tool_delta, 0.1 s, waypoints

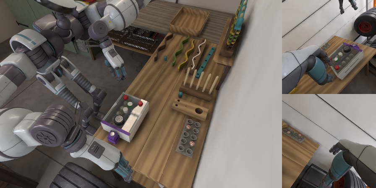R -116 597 171, -1 100 0, 90 1 -44, 119, tips 21 -14 152, 30 130 154, 6 130 154. L -146 651 655, 0 100 0, -74 0 67, 30, tips 21 -33 153, 34 -83 155, 9 -83 155. Base. Camera 880, -1 78 63, 100 2 0

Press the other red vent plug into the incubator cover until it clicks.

done
